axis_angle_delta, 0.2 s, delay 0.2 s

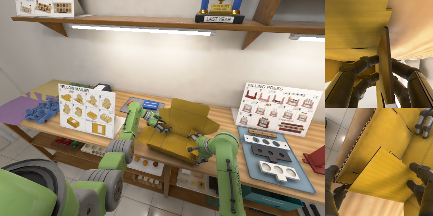R 493 -54 83, 38 30 -88, 79 40 47, 126, tips 18 -80 143, 18 63 146, -18 62 145, -18 -61 146. L 621 112 44, 0 -87 -49, 99 -5 10, 0, tips 18 7 145, 18 -5 146, -18 -4 145, -18 8 146. Base. Camera 114 22 681, 72 19 -66, 26 -97 0

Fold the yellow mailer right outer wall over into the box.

right position: -0.9 -0.2 -0.6; rotation: -0.87 -0.14 -0.47 5.9; thumb: 0.0 -0.1 0.0; index: 0.0 0.1 0.0; middle: 0.0 -2.0 0.1; ring: 0.0 1.9 0.1
left position: 0.0 -0.1 -0.1; rotation: -0.59 -0.79 -0.16 0.3; gripper: 0.0; thumb: 0.0 -2.5 -1.5; index: 0.0 3.9 -2.9; middle: 0.0 3.7 -2.8; ring: 0.0 -4.2 -3.2
